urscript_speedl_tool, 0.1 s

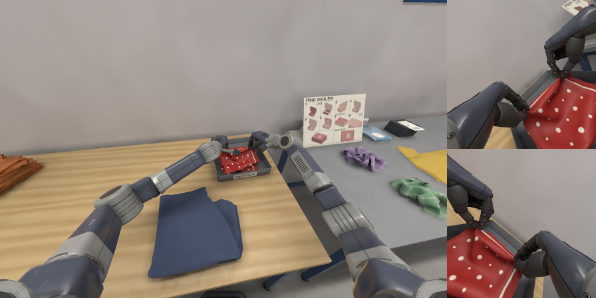R 147 504 614, -28 91 31, -40 -40 82, 0, tips 17 38 125, 23 50 125, 6 49 126, -10 43 56, -22 42 51. L 8 503 585, 15 91 39, -16 41 -90, 0, tips 14 -40 125, 25 -51 126, 7 -56 125, -10 -43 56, -22 -42 51. Base. Head 0 40. Camera 1424, 0 65 76, 100 0 0

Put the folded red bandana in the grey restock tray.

speedl(in_tool([-0.008, 0.009, 0.019, 0.04, 0.01, 0.06]), a=5) # right
rq_move(255) # right
set_thumb([0.000, 0.000, 0.000]) # right
set_index([0.000, 0.000, 0.000]) # right
set_middle([0.000, 0.000, 0.000]) # right
set_ring([0.000, 0.000, 0.000]) # right
set_little([0.000, 0.000, 0.000]) # right
speedl(in_tool([-0.013, -0.015, 0.021, 0.00, 0.00, 0.00]), a=5) # left
rq_move(255) # left
set_thumb([0.000, 0.000, 0.000]) # left
set_index([0.000, 0.000, 0.000]) # left
set_middle([0.000, 0.000, 0.000]) # left
set_ring([0.000, 0.000, 0.000]) # left
set_little([0.000, 0.000, 0.000]) # left
set_base([0.000, 0.000, 0.00])
set_head([0.00, 0.00])
